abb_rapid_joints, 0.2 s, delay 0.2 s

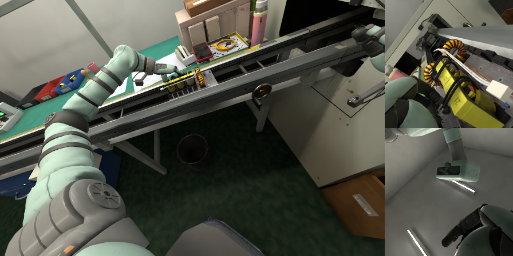R joints 86 37 -45 67 -134 -98 -139, 606 -7 959, 11 88 47, -84 -17 52, 9, tips 13 24 104, 13 55 105, 6 36 62. L joints 30 89 4 85 140 -71 -31, 598 455 782, 17 -10 -98, -68 70 -19, 12, tips 14 -22 90, 15 -56 92, 5 -37 63. Torso joints 45. Camera 289 56 1102, 35 50 -79, 55 -79 -27
T_ROB_R: MoveAbsJ [85.6,37.3,-45.3,67.4,-134.5,-97.9,-138.8], vmax, fine, tool0;
T_ROB_R: g_MoveTo 8.8;
T_ROB_R: Set_thumb [12.6,24.4,104.2];
T_ROB_R: Set_index [13.0,55.1,105.3];
T_ROB_R: Set_middle [5.7,36.4,61.7];
T_ROB_L: MoveAbsJ [29.8,89.4,4.3,84.5,139.7,-71.1,-31.3], vmax, fine, tool0;
T_ROB_L: g_MoveTo 11.6;
T_ROB_L: Set_thumb [13.9,-22.1,90.4];
T_ROB_L: Set_index [14.8,-56.2,91.8];
T_ROB_L: Set_middle [5.0,-36.5,62.7];
Set_torso [44.7];

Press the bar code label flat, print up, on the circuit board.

T_ROB_R: MoveAbsJ [85.7,37.2,-45.3,67.3,-134.5,-98.0,-138.7], vmax, fine, tool0;
T_ROB_R: g_MoveTo 9.3;
T_ROB_R: Set_thumb [12.7,25.0,104.2];
T_ROB_R: Set_index [12.6,55.6,104.5];
T_ROB_R: Set_middle [5.6,36.4,61.9];
T_ROB_L: MoveAbsJ [35.4,88.4,-0.7,80.2,143.7,-76.5,-29.0], vmax, fine, tool0;
T_ROB_L: g_MoveTo 12.1;
T_ROB_L: Set_thumb [14.0,-21.8,90.5];
T_ROB_L: Set_index [14.8,-56.1,91.7];
T_ROB_L: Set_middle [5.0,-36.6,62.8];
